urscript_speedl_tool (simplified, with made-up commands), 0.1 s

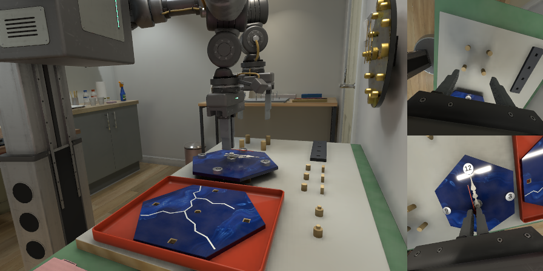R 50 154 576, 1 100 0, -48 0 -88, 8. L 143 116 745, 0 100 0, 90 0 -43, 70. Base. Camera 234, -1 22 97, 100 5 0

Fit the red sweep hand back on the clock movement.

right: speedl(in_tool([0.014, 0.020, 0.000, 0.00, 0.00, 0.00]), a=5)
right: rq_move(254)
left: speedl(in_tool([0.000, 0.000, 0.000, 0.00, 0.00, 0.00]), a=5)
left: rq_move(92)
set_base([0.000, 0.000, 0.00])
